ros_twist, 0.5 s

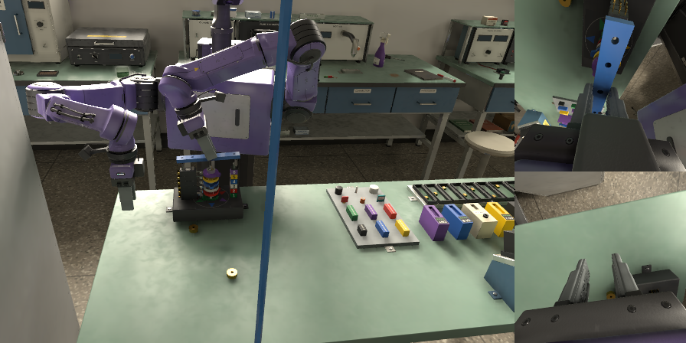R 461 -181 112, 0 0 -100, -98 -20 0, 35. L 314 6 189, -3 40 -92, -98 -20 -6, 24. Base. Camera 1267 162 698, -86 -2 -51, -6 100 5

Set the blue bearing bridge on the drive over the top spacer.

right_twist: {linear: {x: 0.000, y: 0.000, z: 0.000}, angular: {x: 0.00, y: 0.00, z: 0.00}}
right_gripper: {position: 0.035}
left_twist: {linear: {x: -0.001, y: -0.001, z: -0.021}, angular: {x: 0.02, y: -0.01, z: -0.02}}
left_gripper: {position: 0.000}
cmd_vel: {linear: {x: 0.000, y: 0.000}, angular: {z: 0.000}}
